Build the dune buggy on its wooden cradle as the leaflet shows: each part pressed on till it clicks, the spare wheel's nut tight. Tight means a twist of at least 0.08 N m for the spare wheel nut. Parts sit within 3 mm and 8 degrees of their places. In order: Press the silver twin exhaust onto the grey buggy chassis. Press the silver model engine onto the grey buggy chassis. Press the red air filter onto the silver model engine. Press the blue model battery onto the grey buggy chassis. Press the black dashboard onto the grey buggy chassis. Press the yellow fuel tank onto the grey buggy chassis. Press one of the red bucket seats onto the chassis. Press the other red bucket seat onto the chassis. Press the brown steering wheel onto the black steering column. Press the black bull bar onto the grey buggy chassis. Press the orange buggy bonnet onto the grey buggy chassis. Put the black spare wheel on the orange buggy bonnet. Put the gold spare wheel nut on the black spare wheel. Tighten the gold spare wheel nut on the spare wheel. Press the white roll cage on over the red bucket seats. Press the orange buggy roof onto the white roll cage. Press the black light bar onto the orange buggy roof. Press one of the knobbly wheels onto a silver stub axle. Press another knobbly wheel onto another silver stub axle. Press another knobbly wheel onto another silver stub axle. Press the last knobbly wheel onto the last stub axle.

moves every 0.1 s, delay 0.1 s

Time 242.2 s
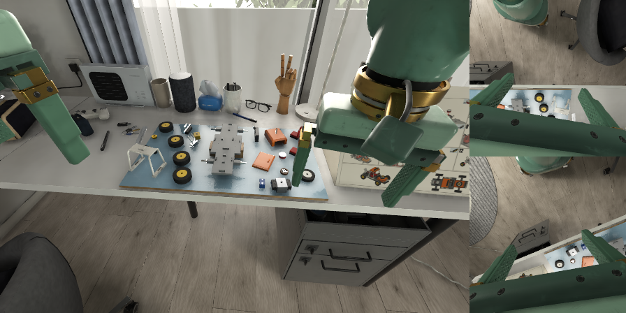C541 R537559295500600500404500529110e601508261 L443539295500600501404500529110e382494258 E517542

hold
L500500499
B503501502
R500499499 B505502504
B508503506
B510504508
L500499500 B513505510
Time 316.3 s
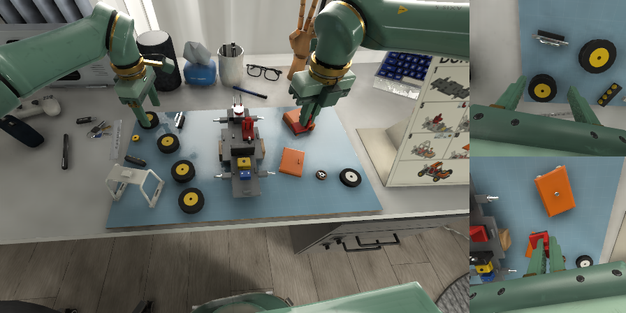C555 R536590336500600500590500544007e601530304 L441603354500600500490500400070e410544288 E491556

R443478502500449501500
R443478502500449501500
R442480503500448501500
R443485503500449500500
R454506502500459500500
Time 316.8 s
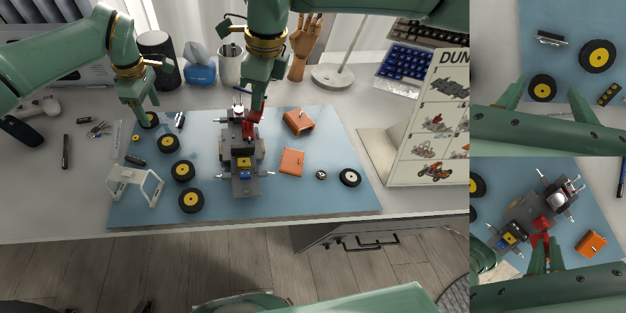C555 R506579337501600499517501599007e574521312 L441603354500600500490500400070e410544288 E491556

R471531501501474501500
R487541501501487502500
R497536500
R501522499
R501509499500500500500
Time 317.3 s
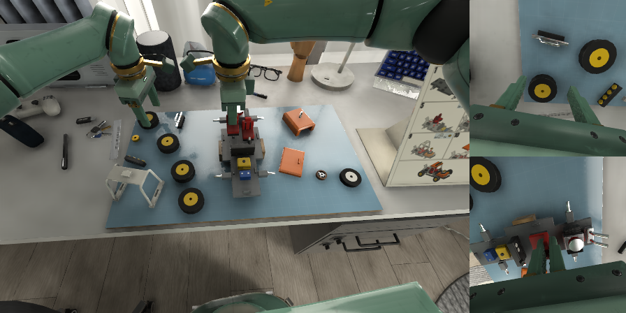C556 R498595337499600500492500600007e566529314 L441603354500600500490500400070e410544288 E491556

hold
hold
hold
R501501499
R500503499
R500504499
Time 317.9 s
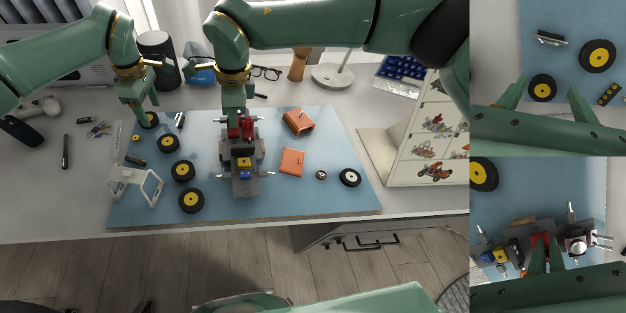C555 R498596337500600500492500600007e566530314 L441603354501600500490500400070e410544288 E491556

R500504499
R501504499
R501504500
R500503500
R500503500
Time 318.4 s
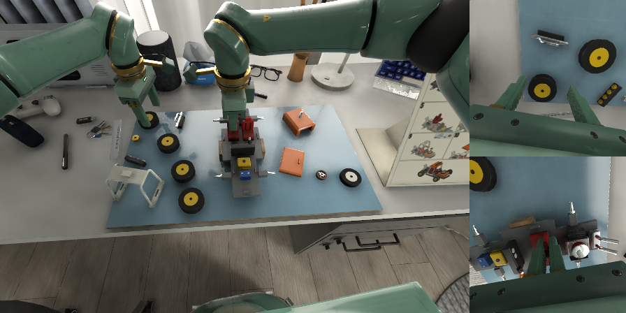C555 R498598337499600499492501600007e566531315 L441603354501600500490500400070e410544288 E491556

R500503500
hold
hold
R500500500500500500500
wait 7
R500499500500500500518
hold
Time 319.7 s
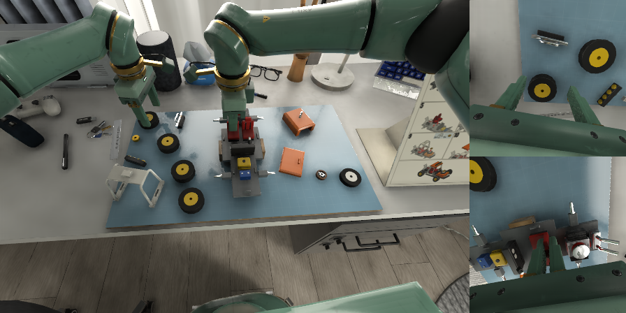C555 R498598337499600499492501600007e566531315 L441603354501600500490500400070e410544288 E491556

hold
hold
hold
R500491499501500500500
R501480499
R510468494
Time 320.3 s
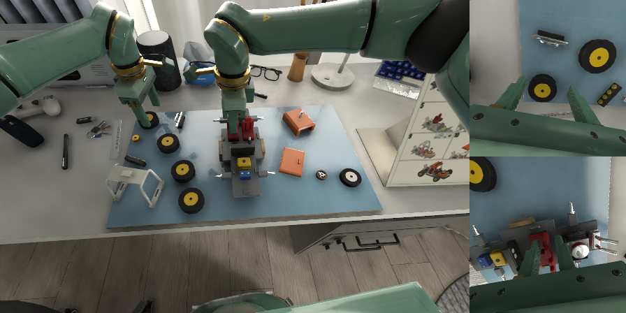C556 R498596337499600500492500600025e567529314 L441603354501600500490500400070e410544288 E491556

R521463488500500500513
R536477481
R549499476
R556514473
R557518472
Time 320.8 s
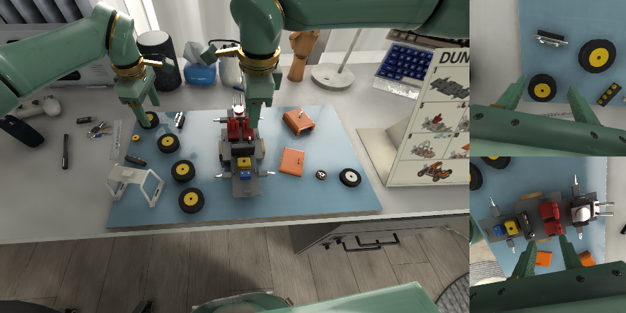C555 R515587329499600501492499600038e588524309 L441603354501600500490500400070e410544288 E491556

R556519471
R556520471
R555522472
R552525473
R540530478
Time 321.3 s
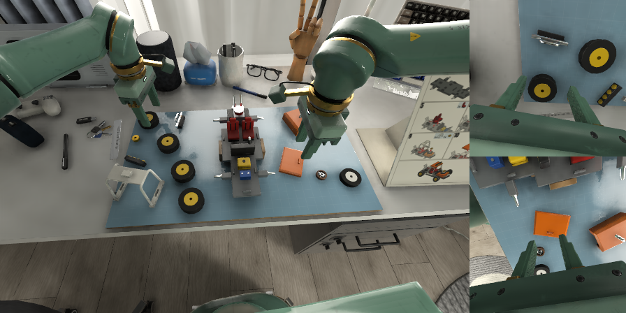C555 R541596317499600501492499600038e611529297 L441603354501600500490500400070e410544288 E491556

R526535485
R513525493
R505511497
R501501499
hold
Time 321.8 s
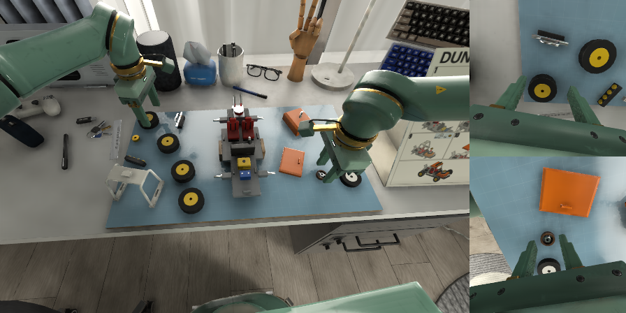C555 R554609310499600500492500600038e620536287 L441603354501600500490500400070e410544288 E491556

L501500500
R500506500 L514500501
R499513500 L531499501
R500512500 L541499502
R500505499500500500480 L540499502
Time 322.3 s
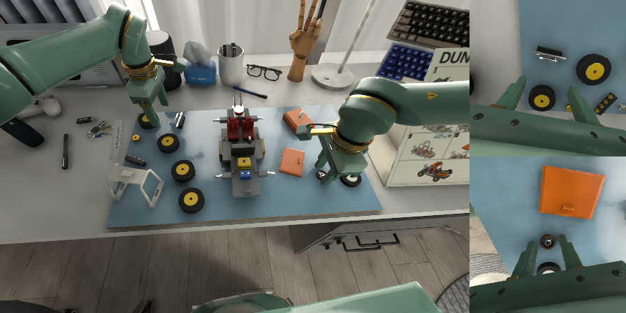C555 R553613310500600500492500600038e620537288 L449603354501600500490500400070e414544290 E491556

L527499501501499500500
L511499500
L502499500500500500500
R500499500
R500499500500500500490
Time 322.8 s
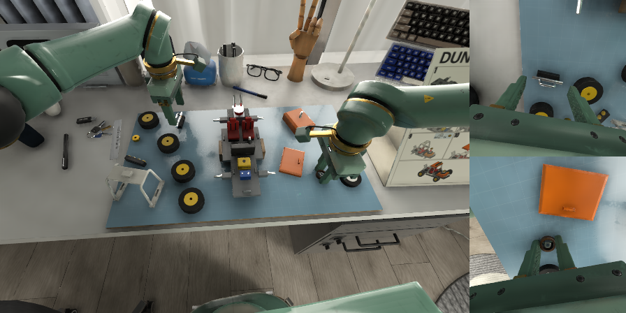C555 R553613310500600500492500600025e620538288 L458603355500600500491500400070e422544292 E491556

R500498500500501500500 L499500499
R494485503500507497500
R487468507500515493500
R474461512498527487500
R463464517496539483500e439476546
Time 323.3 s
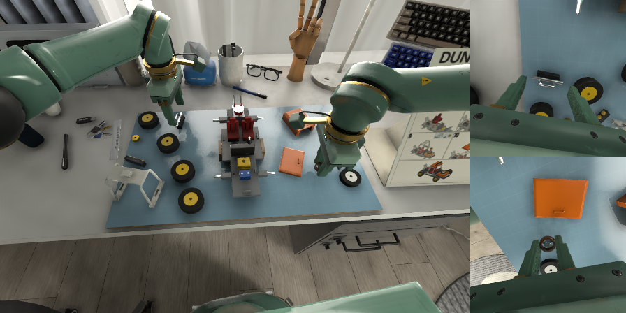C555 R548603314509600498515501599025e611532297 L458603355500600500491500400070e422544292 E491556

R456470518493546480500
R454474518490548481500
R452477516487547484500
R450478515484547487500
R448482516482547490500
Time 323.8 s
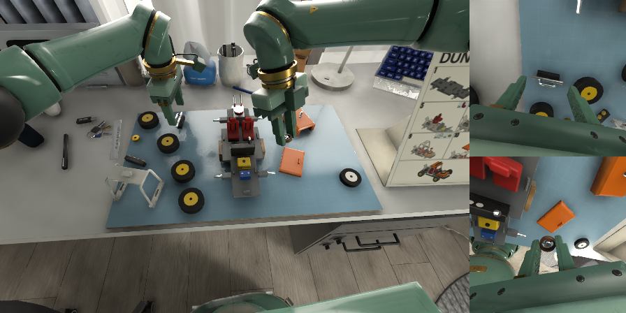C555 R526590321525590465580501560025e581527312 L458603355500600500491500400070e422544292 E491556

R448488516481547493500
R464504510487532496500
R485520502494515499500
R498520498
hold
